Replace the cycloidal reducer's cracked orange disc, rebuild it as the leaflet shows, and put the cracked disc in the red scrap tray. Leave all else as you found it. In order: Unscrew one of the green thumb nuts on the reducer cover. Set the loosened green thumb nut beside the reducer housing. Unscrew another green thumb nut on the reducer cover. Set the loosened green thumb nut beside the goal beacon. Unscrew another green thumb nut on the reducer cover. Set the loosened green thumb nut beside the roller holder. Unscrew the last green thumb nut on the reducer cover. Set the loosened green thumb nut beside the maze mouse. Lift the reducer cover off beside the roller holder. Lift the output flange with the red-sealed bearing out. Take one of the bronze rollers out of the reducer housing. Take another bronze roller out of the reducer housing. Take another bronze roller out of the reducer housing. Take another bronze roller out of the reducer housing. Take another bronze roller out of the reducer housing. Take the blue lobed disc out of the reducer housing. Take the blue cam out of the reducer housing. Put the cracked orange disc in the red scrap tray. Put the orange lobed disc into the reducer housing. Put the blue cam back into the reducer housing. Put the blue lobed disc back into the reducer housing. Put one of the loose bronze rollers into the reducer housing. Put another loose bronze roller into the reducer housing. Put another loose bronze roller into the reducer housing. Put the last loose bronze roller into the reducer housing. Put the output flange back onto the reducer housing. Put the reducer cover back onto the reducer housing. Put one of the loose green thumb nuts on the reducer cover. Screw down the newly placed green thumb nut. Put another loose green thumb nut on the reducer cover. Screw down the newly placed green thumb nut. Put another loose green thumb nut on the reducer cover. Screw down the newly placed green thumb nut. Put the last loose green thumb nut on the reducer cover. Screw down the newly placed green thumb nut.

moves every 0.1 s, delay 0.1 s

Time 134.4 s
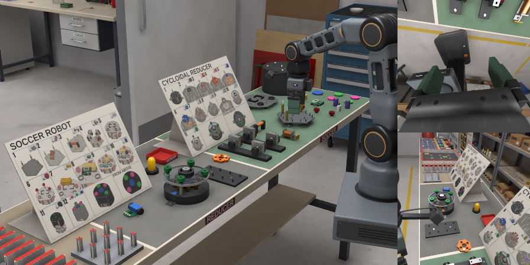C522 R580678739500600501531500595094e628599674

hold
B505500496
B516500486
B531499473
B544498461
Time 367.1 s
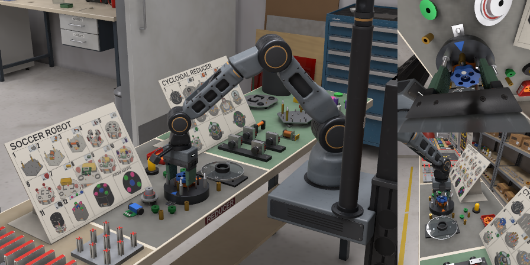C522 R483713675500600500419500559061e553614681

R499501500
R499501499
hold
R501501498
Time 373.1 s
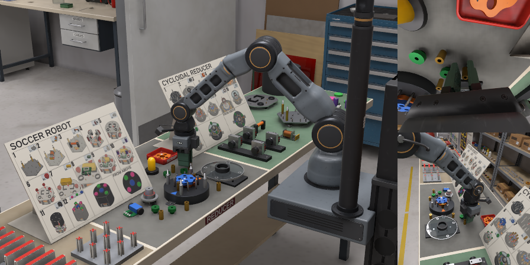C522 R485723726500600500531500595014e548620703

hold
R500498500
R500488499500501500500
R499476495500503500500
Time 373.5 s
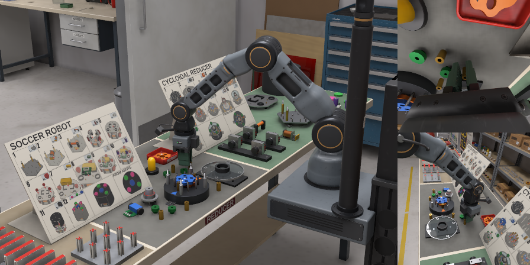C522 R485722726500600500531500595012e549620703

R496465481500509500500
R493461466500516500500
R490467453500522499500
R488476445500526499500
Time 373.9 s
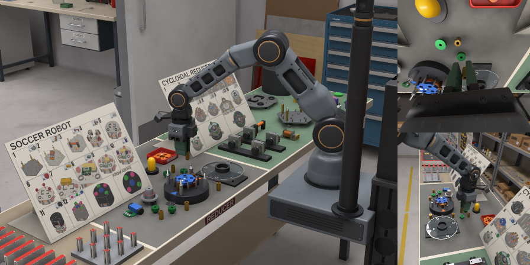C522 R483707715499600500548500588012e554615698

R487487443500528500500
R489495447500526500500
R492507463500518500500
R495515479500511500500
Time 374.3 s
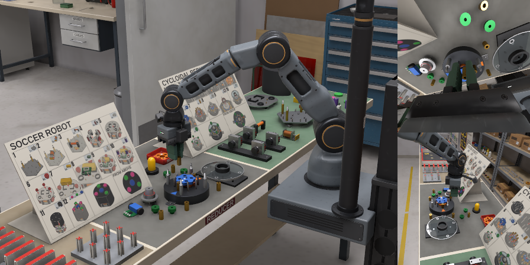C522 R478702692500600500577500564012e554613688

R498512492
hold
R500500500
hold
hold
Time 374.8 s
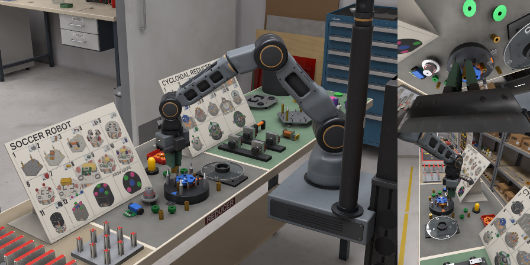C522 R477706688500600500581500559012e551615686

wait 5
R500501501
R500506501
R500509500
R500507500
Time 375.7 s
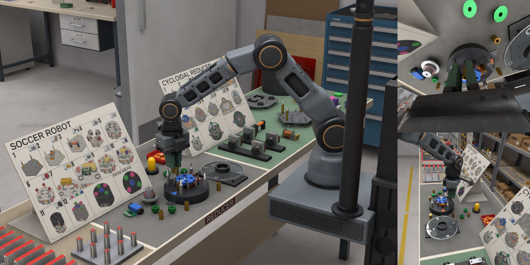C522 R477708689500600500581500559012e551615686

hold
hold
hold
R500506500
R500512500
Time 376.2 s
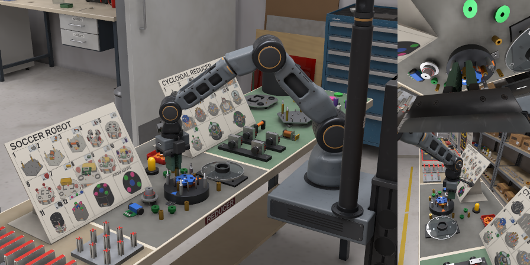C522 R477709689500600500581500559012e550616686

R500515500
R500514500
R500509500
hold
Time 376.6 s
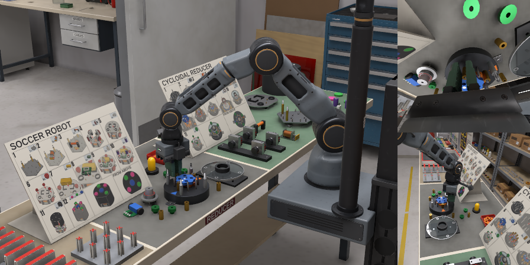C522 R477715689500600500581500559012e548618686

hold
R500501500500501500505
hold
hold
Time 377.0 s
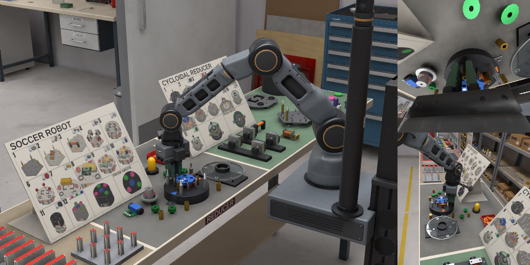C522 R477715689500600500581500558012e548618686

hold
R500494500
R500484500
R500476500
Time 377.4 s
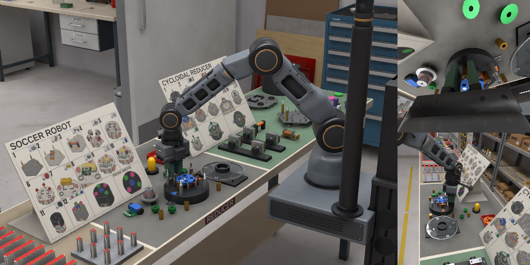C522 R477714689500600500581500558018e548618686

R500474500500499500500
R505473499500488500500
R515474497499469500500
R524479495499454500500
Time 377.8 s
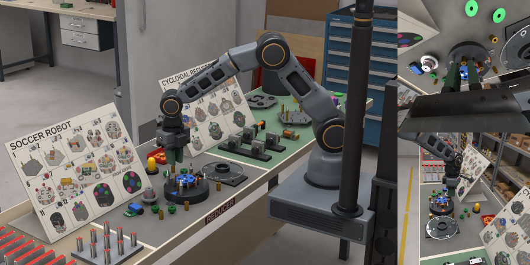C522 R479702688500600500572500569018e553614686

R527488494500446500500
R527495494500443500500
R528499494500441499500
R529500495500442499500
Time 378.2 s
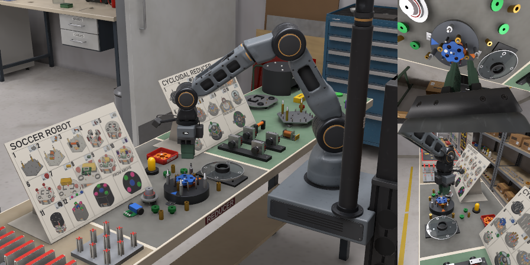C522 R490697686499600500499500600018e564607685

R528500494500441500500
R528502494500441500500
R529507494500441500500
R527520494500445499500
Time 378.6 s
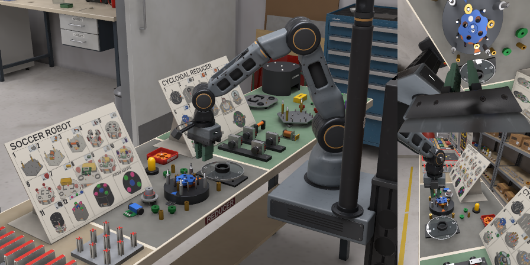C522 R503698683499600500421499562018e573602684

R524536495500449499500
R518543496499461499500
R510539498499479500500
R504526499500492500500
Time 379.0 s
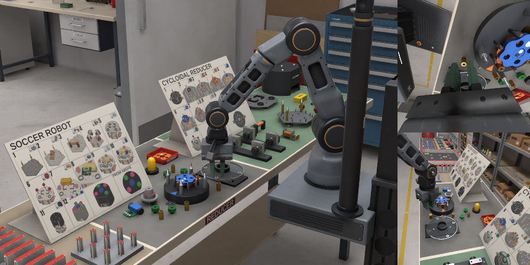C522 R512714681500600500400500500018e573603684

R501510500
hold
hold
R500500500
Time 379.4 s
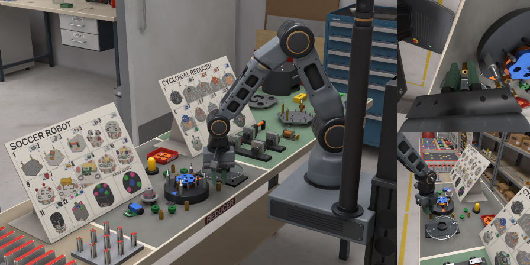C522 R512718681500600500400500497018e569604683

hold
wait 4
R500508501
R500515501
R500512500
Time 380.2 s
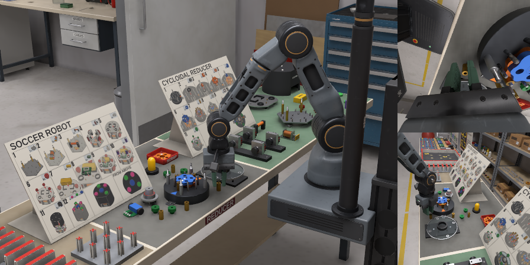C522 R513720681500600500400500497018e568605683

R500504500500500500492
hold
hold
hold
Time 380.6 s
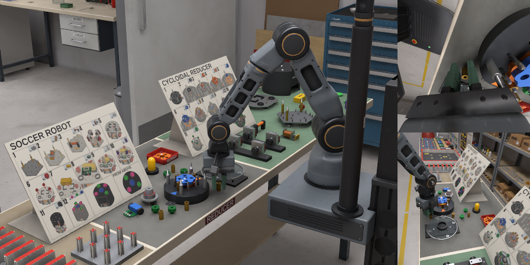C522 R512722681500600500400500497018e565606683

hold
hold
R500499500
R500489500
R499476499500498500500
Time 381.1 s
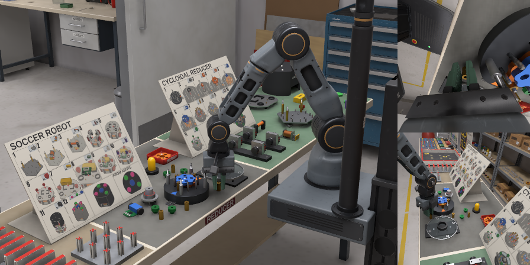C522 R513722681500600500400500497013e566606683

R495461497500493500500
R489452493500486500500
R481454487500475500500
R474463482500466500500
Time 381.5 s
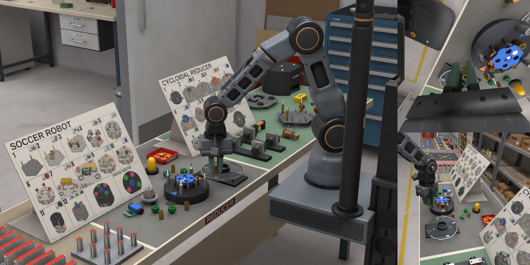C522 R509704679499600500402499481013e575602683

R472486481500465499500
R476508483500469499500
R485521490499480500500
R493523495499491501500
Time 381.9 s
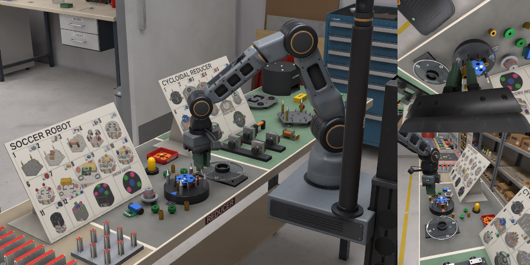C522 R498701671501600501421501438013e570604681

R498516499
hold
hold
hold
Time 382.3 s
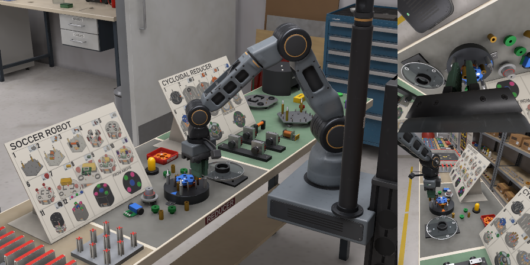C522 R498706671500600500424500435013e566606680

hold
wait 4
R499500499
R499502499
R500506499
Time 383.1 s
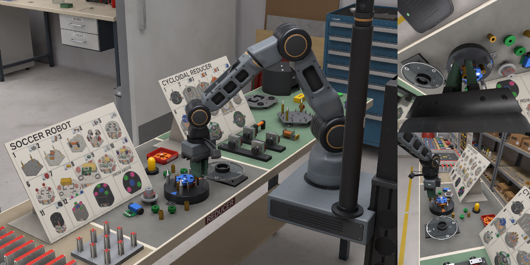C522 R497706671500600500424500435013e566606680

R500509500
R500506500500499500500
R500502500
R500500500500500500500
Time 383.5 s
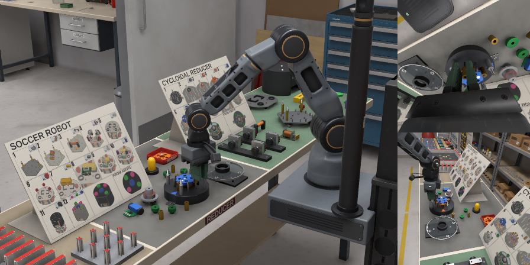C522 R497709670500600500425500434013e564607680

hold
R500501500
R500506500
R500512500
R500515500
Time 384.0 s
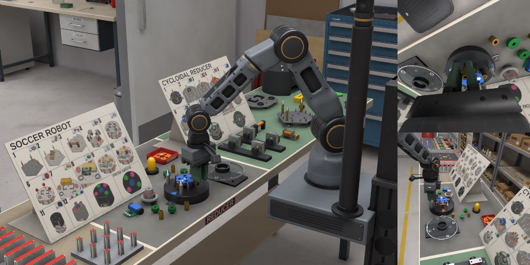C522 R497711671500600500424500435013e563607680

R500514500
R500508500
hold
hold
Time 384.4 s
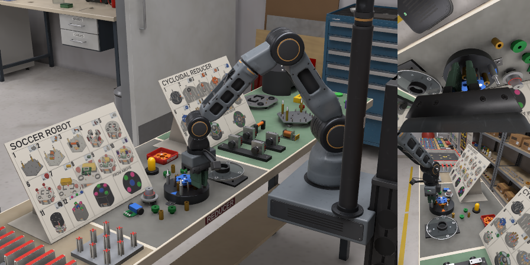C522 R497715671500600500424500435013e560609679

R500502499500500500510
R500502499500500500505
hold
hold
hold
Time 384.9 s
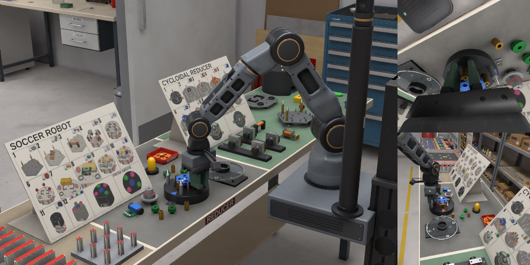C522 R497716670500600500424500435023e560609679

hold
hold
hold
R500494501
R500485501
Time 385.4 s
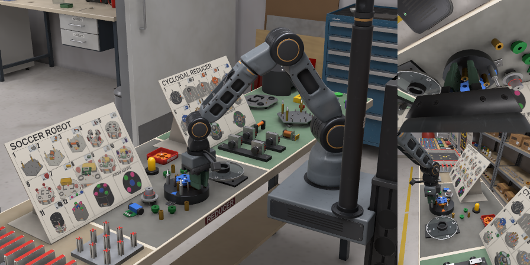C522 R497716670500600500424500435018e560609679

R501478500
R500475500
R496473497500506500500
R490471491500516499500
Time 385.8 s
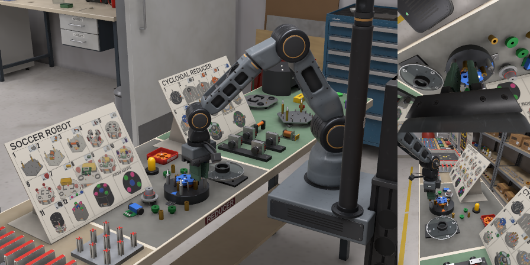C522 R497707670499600500424500435018e565606680

R483477482500530499500
R475490475500543500500
R469500470501552500500
R467506468501555500500
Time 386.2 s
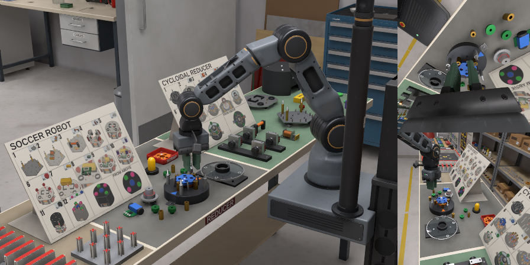C522 R490698663500600500404500472018e563607678

R467511468500556501500
R467516469500556501500
R468523469500554501500
R469532470500553501500
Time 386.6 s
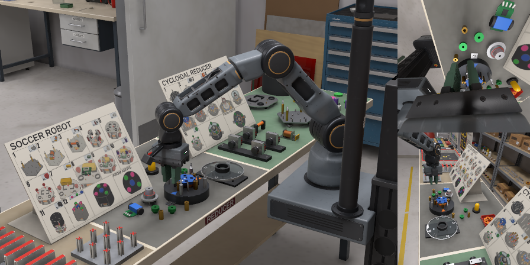C522 R476702650500600501415500553018e550617670

R476535477500542501500
R487532487500523501500
R494523495499510501500
R498511499499504500500
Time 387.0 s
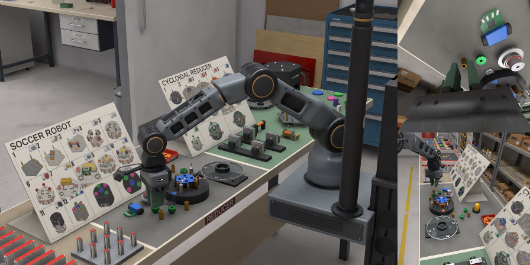C522 R466716639500600501460499592018e539631664

hold
hold
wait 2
R500500500
hold
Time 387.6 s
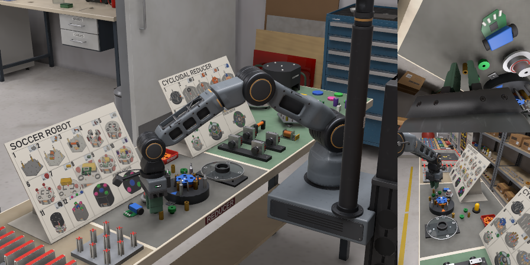C522 R465719639500600500463500593018e538633664

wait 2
R500508500
R501514501
R501511501
R500503500500500500492
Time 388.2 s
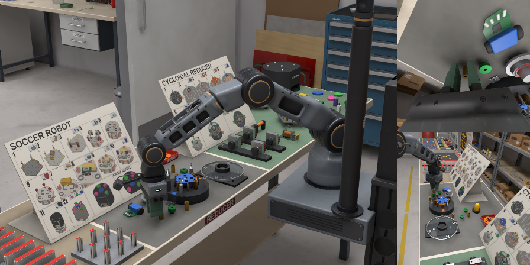C522 R465722639500600500463500593018e537634664

hold
R500500500
hold
hold
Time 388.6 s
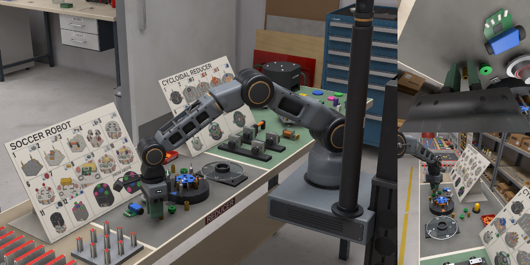C522 R465723639500600500463500593014e537635663

hold
R500498500
R500488501
R501476505
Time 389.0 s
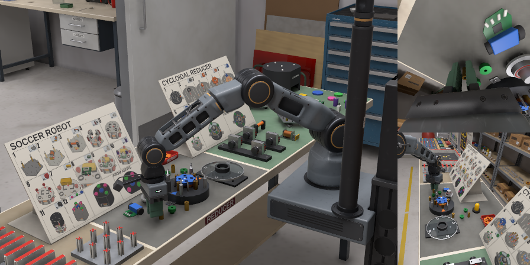C522 R465722639500600500463500593012e537635664

R504466519
R508461533
R511465547500501500500
R512474555500502500500
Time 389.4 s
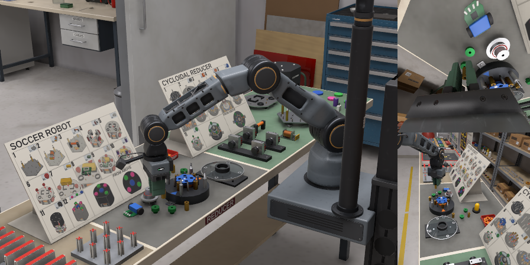C522 R468707649500600500463500593012e542626668

R513486558500502500500
R512496553
R509507538501501499500
R505514521
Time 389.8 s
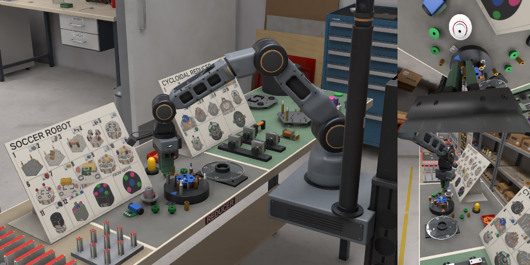C522 R473702673499600500465500594012e549617679

R502511509
hold
R500500500
hold
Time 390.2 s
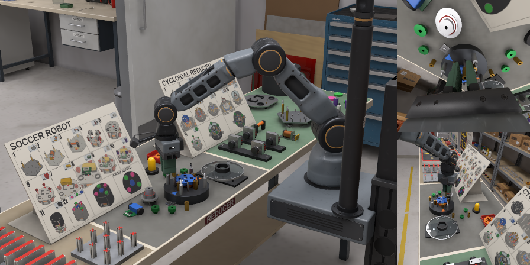C522 R474706677500600500466500594012e549617681

hold
hold
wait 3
R500506500
R500511500
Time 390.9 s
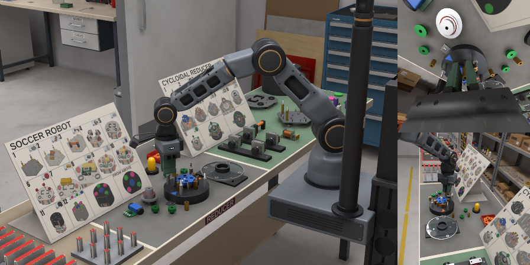C522 R473706676500600500466500594012e549617681

R500509500
R500503501499500501500
hold
R500499500
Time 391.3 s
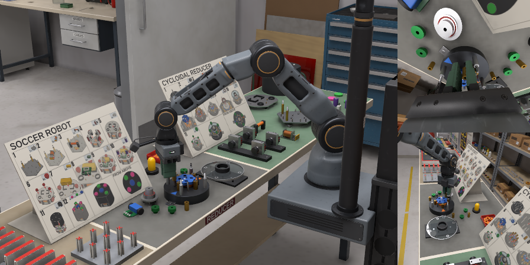C522 R474709677500600500466500594012e548618681

R500500500
R500506500
R500512500
R499515500
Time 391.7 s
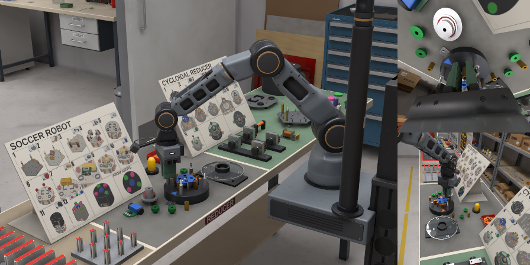C522 R474711677500600500466500594012e547618681

R500514500
R500508500
hold
R500501500
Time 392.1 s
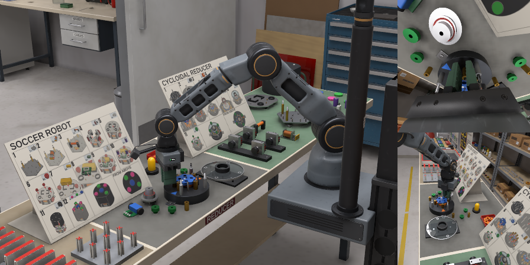C522 R474715677500600500466500594012e546620681

hold
R500501500500500500505
hold
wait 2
R500498500
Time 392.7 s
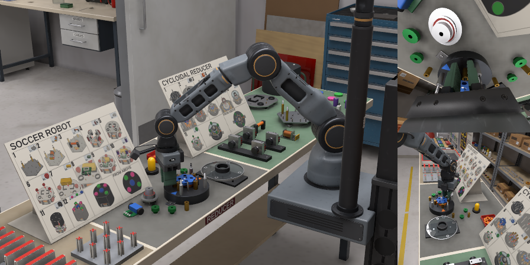C522 R473716676500600500466500594017e545620681

R500490500
R500481500
R500476501
R501475500500499500500
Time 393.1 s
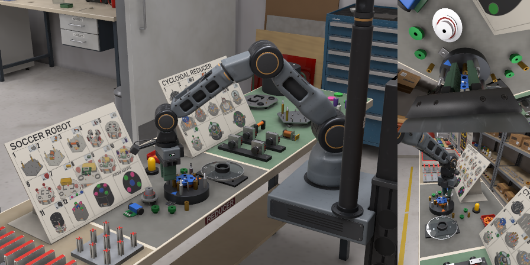C522 R474710676500600500466500594017e547619681

R503472495500493500500
R506471488500485500500
R511482479500473500500
R515497471500461499500
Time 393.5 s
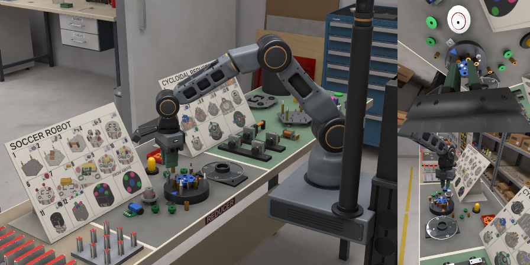C522 R475698673499600500451500587017e552614681

R519509464500452499500
R521518461500448500500
R520529463500450500500
R517538468499457500500
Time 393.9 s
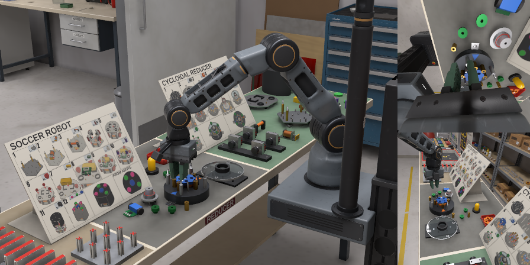C522 R484704657500600500405500532017e556612675

R511537480499472500500
R505529492500487500500
R502516498500496500500
R500505499
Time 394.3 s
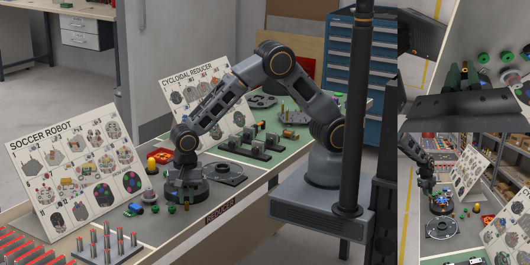C522 R488718650500600500400500496017e553616670

R500500500
hold
hold
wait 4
R500508500
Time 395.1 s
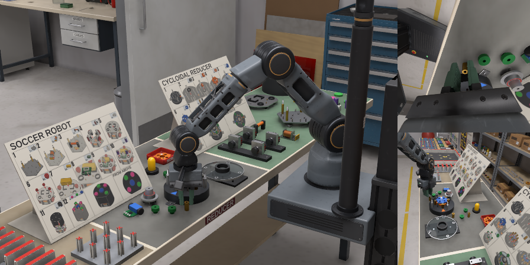C522 R488718650500600500400500497017e552616670

R500515500
R500511500
R500503500500500500493
hold
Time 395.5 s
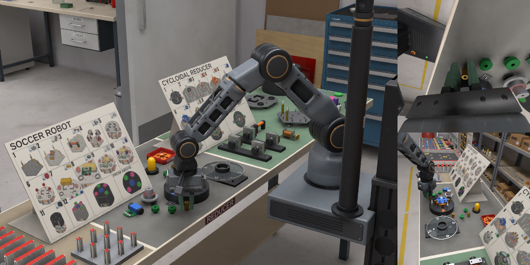C522 R488723649500600500400500497017e550618669

R500500500
hold
R500498500
R500486501
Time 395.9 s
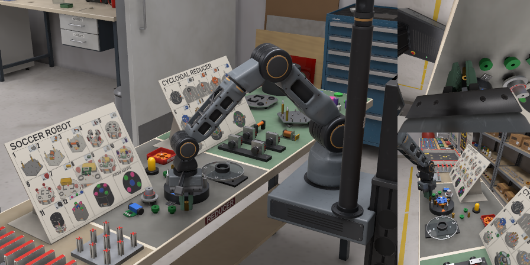C522 R488723649500600500400500497013e550618669

R501471503500498500500
R502454512500492500500
R503447522500486500500
R504461531500481500500
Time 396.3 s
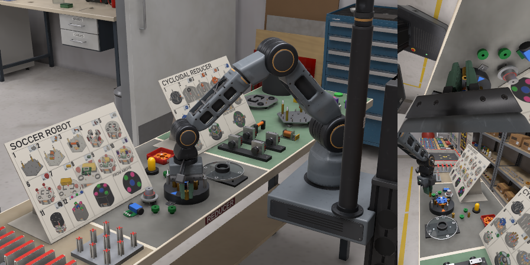C522 R488711652500600500400500491012e556613672

R505483534500477499500
R504507527500482499500
R502521516500489500500
R501517507
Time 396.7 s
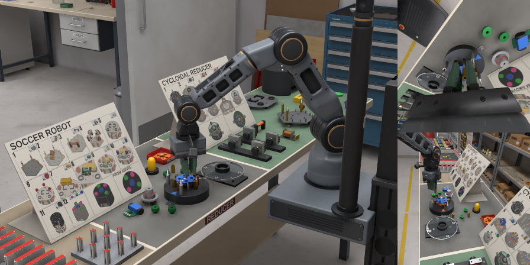C522 R490702665500600500407500464012e562608678

R501506502500499500500
hold
hold
hold
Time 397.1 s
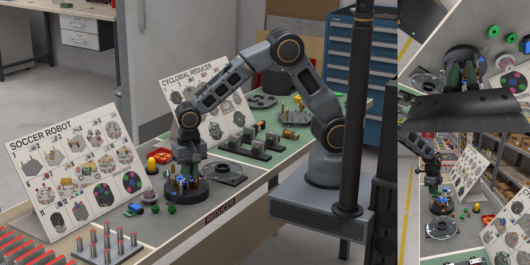C522 R490706666500600500409500460012e560609678

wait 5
R500501500
R500505500
R500509500
hold
R500502500
